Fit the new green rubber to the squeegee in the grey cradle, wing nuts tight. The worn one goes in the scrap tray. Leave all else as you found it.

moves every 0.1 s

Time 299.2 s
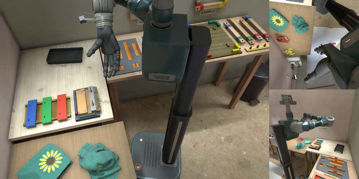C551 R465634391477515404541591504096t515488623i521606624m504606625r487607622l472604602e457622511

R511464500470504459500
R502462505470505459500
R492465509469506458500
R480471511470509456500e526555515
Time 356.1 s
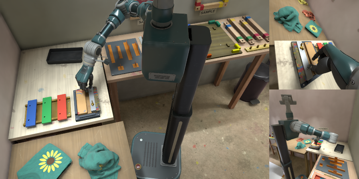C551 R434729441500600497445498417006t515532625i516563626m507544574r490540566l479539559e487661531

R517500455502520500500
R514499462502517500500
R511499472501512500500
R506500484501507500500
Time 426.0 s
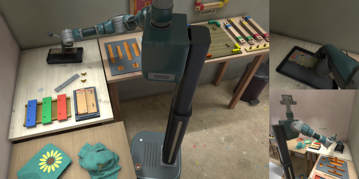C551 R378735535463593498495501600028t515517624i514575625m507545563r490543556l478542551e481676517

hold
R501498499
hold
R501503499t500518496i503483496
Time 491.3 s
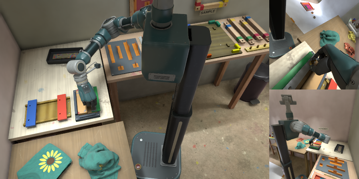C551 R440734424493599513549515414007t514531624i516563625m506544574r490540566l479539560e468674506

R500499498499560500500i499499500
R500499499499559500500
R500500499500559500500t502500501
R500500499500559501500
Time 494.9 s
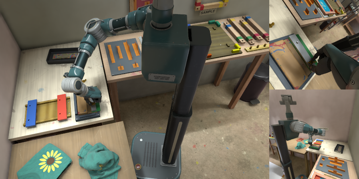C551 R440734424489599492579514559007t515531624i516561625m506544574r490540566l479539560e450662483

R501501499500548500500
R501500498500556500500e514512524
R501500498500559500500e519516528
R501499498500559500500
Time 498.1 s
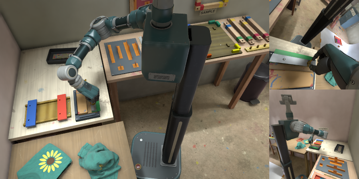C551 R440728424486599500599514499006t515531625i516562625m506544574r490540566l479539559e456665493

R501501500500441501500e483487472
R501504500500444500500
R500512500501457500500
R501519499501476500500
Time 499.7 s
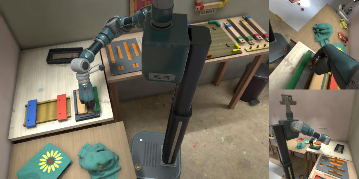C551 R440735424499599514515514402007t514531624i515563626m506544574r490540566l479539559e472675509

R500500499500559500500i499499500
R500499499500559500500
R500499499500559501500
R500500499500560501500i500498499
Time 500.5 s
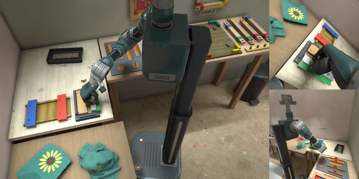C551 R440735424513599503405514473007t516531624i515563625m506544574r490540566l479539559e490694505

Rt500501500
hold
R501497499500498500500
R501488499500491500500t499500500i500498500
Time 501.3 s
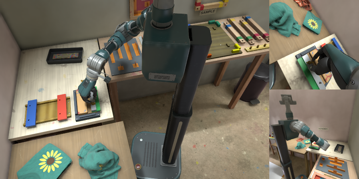C551 R440729424508599510434513426006t515531624i516561625m506544574r490540566l479539559e485686511

R501499499498443502500
R501499498497443501500
R502500498497443500500
R502500498497443500500
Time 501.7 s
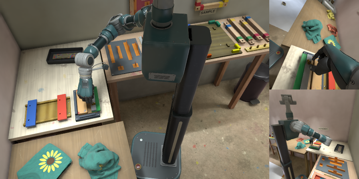C551 R440729424500600510506510401007t515531624i516562625m506544574r490540566l479539559e477675514

R502500498497441500500
R501500499497441499500
R501500499498440498500
R501500499499440498500
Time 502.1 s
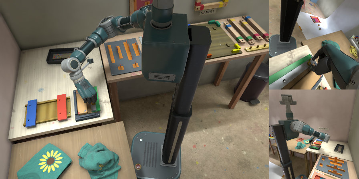C551 R440729424496600503577505437007t515531624i516562625m506544574r490540566l479539559e465671504

R501500499499440498500
R502500499500440498500
R502500499500440498500e476486459
R501501499501440498500e474474460
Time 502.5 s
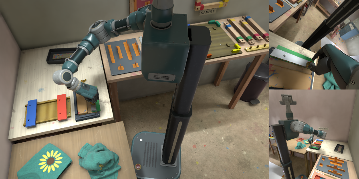C551 R440729424498600499600502505007t515531624i516562625m506544574r490540566l479539559e455668488

R500503499502442499500e474466461
R500511500502454499500
R501518500501472499500
R502517500500500500500e502507496
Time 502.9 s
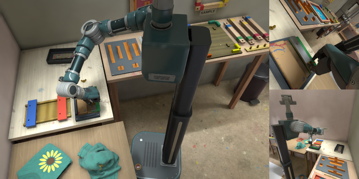C551 R440734424501600500577499564007t515531624i516562625m506544574r490540566l479539559e448660476

R501509499500524501500e504507508
R500502500500540500500e507509518
R500500500500546499500
R501499500500548500500
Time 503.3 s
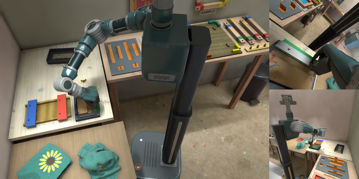C551 R440735424500600500599500514007t514531624i516562625m506544574r490540566l479539559e451663482

R501499499500548500500
R501499499500547500500
R501500499500547500500
R501499500500547500500
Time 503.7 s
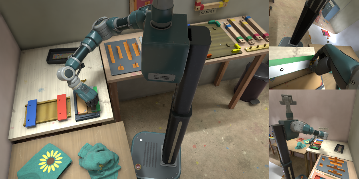C551 R440735424500600501591500458007t514531624i516562625m506544574r490540566l479539559e458668496

R500499500499547500500
R501499500499547500500t502501500
R501500499500547500500i499500500e526502534
R501500499500543500500
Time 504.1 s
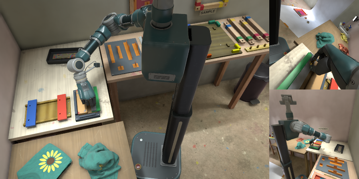C551 R440735424501600501545500411007t514531624i515563626m506544574r490540566l479539559e469670510

R501501499500538500500
R501501499500535501500t503501500
R501502499500535501500
R501501499500535500500
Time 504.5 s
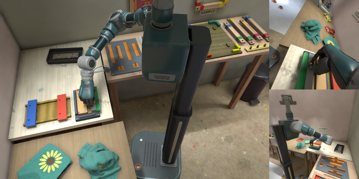C551 R440736424500600500489500401007t516532624i515563626m506544574r490540566l479539559e477671518

R501501498500535500500
R501500498500535500500t501500500
R501500499500535500500
R501500499500535500500
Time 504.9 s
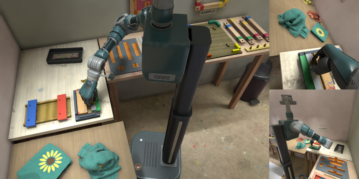C551 R440736424500600500444500417007t516531624i515563626m506544574r490540566l479539559e485678519

R501500499500535500500t500501500
R501500499500535500500
R501500499500534500500
R500500499501523500500
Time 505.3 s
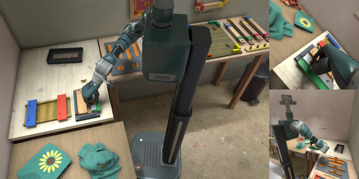C551 R440736424500600499415500447007t514531625i515563626m506544574r490540566l479539559e493689513

R500500499501510500500i500499499
hold
hold
Ri500499500
hold
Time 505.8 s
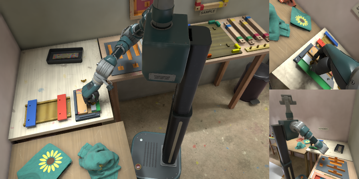C551 R440736424500600500411500455007t514531625i515563625m506544574r490540566l479539559e494691511

R501500500500506501500
R501501500500519500500t502502499
R501501499500530500500i499499500
R501500499500535500500e508523469
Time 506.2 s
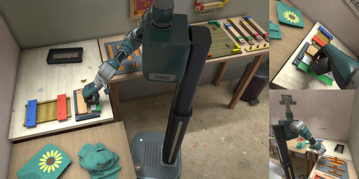C551 R440736424500600500403500476007t515531624i516562625m506544574r490540566l479539559e497697506

R501500499501535500500
R500500500501535500500t502502500
R500501500501535499500
R501501500501535499500i499499500
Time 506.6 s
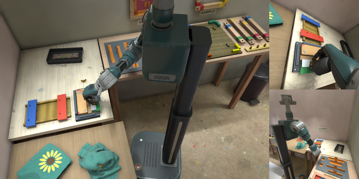C551 R440736424500600500405500530008t514530624i515562625m506544574r490540566l479539559e499705491

R501501500501535500500t503503500e502512461
R501501500501535500500t504504500
R502501500501529500500
R502501500500516499500t506505499
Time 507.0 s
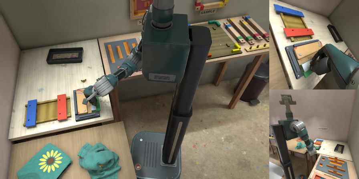C551 R440735423500600500426500567008t511530625i515562626m506544574r490540566l479539559e500709476

Rt507505499
Rt509505499
R502501501501500500500
Rt510506499
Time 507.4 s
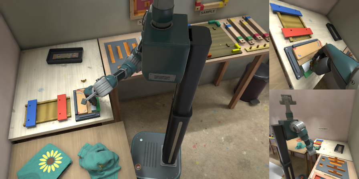C551 R440735424500600500427500568008t513530625i516562626m506544574r490540566l479539559e500710475

Ri499500499
hold
R501501500500497500500t509506498
R501501500500486500500
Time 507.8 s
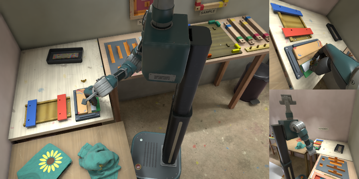C551 R440736424500600500425500566008t514531624i516563625m506544574r490540566l479539559e500710475

R501501500500475500500t509506499i498499500e496493531
R500500500500468500500t509506499
R500500499500470500500
R500500499500480500500t504505499
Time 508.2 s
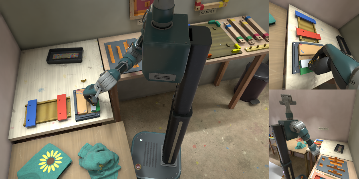C551 R440736424500600500407500536006t521532624i515562625m506544574r490540566l479539559e499706487

R501500498t501505499
Rt500504499
Rt498503499
R501498498500498500500t497501499i498501500
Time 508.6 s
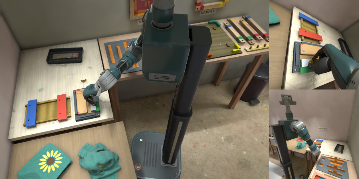C551 R440736424500600500404500529004t520534624i515562625m506544574r490540566l479539559e499706490

R500488499500491500500t496500499
R500479499500481500500t496499500i499501500
R500482499500464500500t497497501i500501500e489477540
R501492499500449500500t498496501e489466554
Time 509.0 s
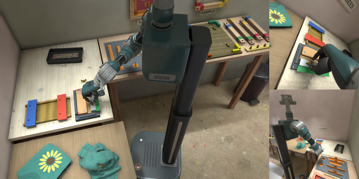C551 R440730424500600501400500494007t516532624i515563626m506544574r490540566l479539559e496701497

R501497500500442501500e487458557
R502497499499441501500
R502497498499443500500
R501497498499445500500
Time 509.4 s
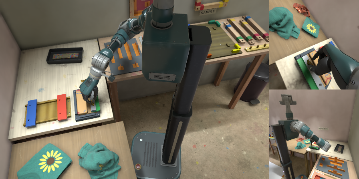C551 R440729424500600501435501424009t515530624i515564626m506544574r490540566l479539559e490684516

R500498498499447500500
R500498499499449500500e467462505
R500499500500450500500
R500499499500449500500
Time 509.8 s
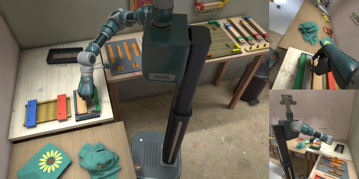C551 R440729424499600501492501400009t515530624i515564626m506544574r490540566l479539559e477670519

R500500498500447499500
R501500498500445500500
R501500498500442500500
R502500499500441500500
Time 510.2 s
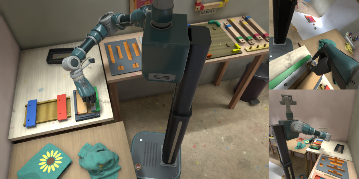C551 R440728424500600500571500430009t515530624i515564626m506544574r490540566l479539559e465668507

R501500499500440500500
R501501499500440500500e469485453
R501505499501449500500
R501515499501478500500
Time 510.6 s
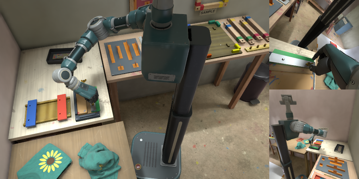C551 R440730424501600500600499496009t515530624i515564626m506544574r490540566l479539559e453663490

R501521500501502500500
R501515501501509501500
R501505500
hold
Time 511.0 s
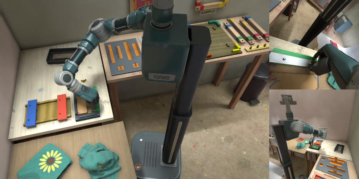C551 R440735424500600500599500488009t515530624i515564626m506544574r490540566l479539559e454666489

hold
hold
R500501499500513500500t500501500i500499500
R500501499500527500500t500503499i500497499e510503520
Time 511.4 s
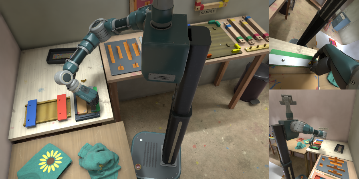C551 R440735424500600500598500483009t515530624i515563626m506544574r490540566l479539559e455667490

R501502500500534499500t500510497i501490497m500500498r500500498l500500499
R502501500500534500500t500502500i500498500m500499500r499500500l500500501
R502501499500534500500t501508498i501493498m500500499r500500499l500500499
R501501499500534500500t504516495i503487495m500500497r500500497l501500498e518503527
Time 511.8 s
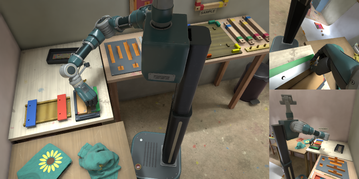C551 R440735424500600501580500439004t512532624i516559625m506543573r490540565l479539559e461669500

R501501499499534500500t504519493i503483493m500500497
R501501499500534500500t506517494i502485494m500500497r500500497l501501497
R501500499500534500500t507517495m500500497r500500497
R500500499500534500500m500500497l500500498
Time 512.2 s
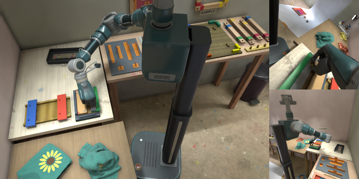C551 R440736424501600501538500408000t506535622i517558624m506544569r490540561l479540555e469670510

R500500499500535500500m500500497r500500497l500500498
R500500499500535501500t511514496i501486495m500500497l500500498e518499519
R499500500500535501500t511513497i501488496m500500497r500501497l500501498
R499500500500533501500t511512497i500489496m500500497l500501498
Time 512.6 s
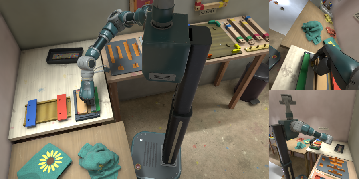C551 R441736424501600500492500400000t504536622i518558624m506544565r490541558l479540553e476670517

R499500500500522500500t512510499i500490497m500501498
Rt512508499i499492497m500501498r500501499l500501499
Rt512507500i499493498m500501499l500501499
Rt512505500i499495498r500501499
R498500501501499501500t512503501i499498500m500500501r499501500l500500501
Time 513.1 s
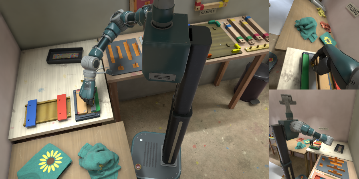C551 R441736424501600499479500402001t503535622i517558625m506545563r490542557l478542551e479671519

R498500501501484501500t513502501i499499500m500499503r500500502l501499502
R498501500501468501500t512501501m500499504r500500503l501499503
R499501500501458501500i499499499m500499505r500499504l501499503
R500501500501455501500m500500504r500499503l500499503
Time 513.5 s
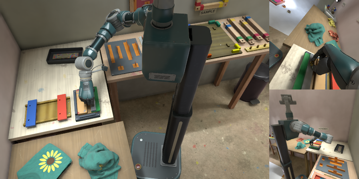C551 R440736424500600500515500401003t510534623i517560625m506544567r490541560l479540554e473669515

R501501500500454501500i499498500m500500503r500499503
R502501499500457500500t503502500i500496499m500500502l500500502
R502500499500472500500t501506499i501491498m500500501r500501500l501500500
Rt500505499i501492498m500500498r500501498l501501498
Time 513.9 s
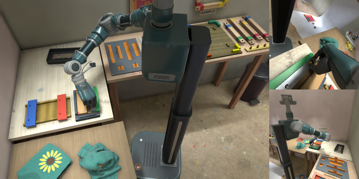C551 R440736424499600500562500422003t515534624i516560625m506543570r490541562l478540556e464668506

Rt499503499i501495499
R502500500501499499500i501496499l500500499
Rt500502500i501497499
Rt500501500i500498499m500500501r500500501l500499501
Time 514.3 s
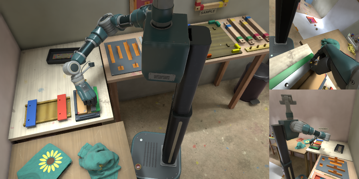C551 R440736424500600500566500425002t513534624i516560626m506544568r490541560l479540555e464668505

hold
Rt500501500i500499500
Rt500500499i500501500m500500499r500500499l500501499
Rt500499499i500501500
Rt500498500i500502500
Rt500497500i500503500
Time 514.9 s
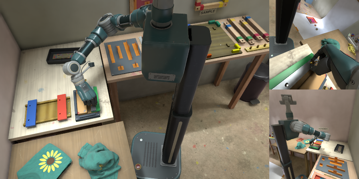C551 R440736424500600500566500425004t513533623i516561625m506544568r490541560l478541554e464668505

Rt501495500i500506500m500500501r500500501l500499501
Rt501496500i499506500m500500502r500500502l501499503
Ri499503500m500501503l501498503
Rm500501503r500500502
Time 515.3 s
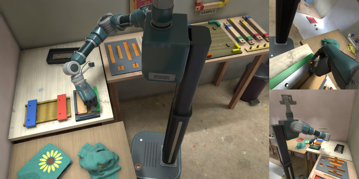C551 R440736424501600500566500425012t514528624i515567625m507544570r490541562l479539557e464668505

R501498498t501499501m500500502r500500502l500500502
R501490499m500500502
R500480501500501501500m500500502r499500502
R495475511499505500500l500500501
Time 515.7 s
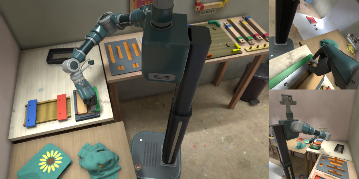C551 R440731425500600500565500424013t515527625i515567625m507544573r490541564l479539559e464667506

R488476522498510499500m500500502e508485523
R482485534497515499500r500499501
R478494541497518499500
R477500544497519498500
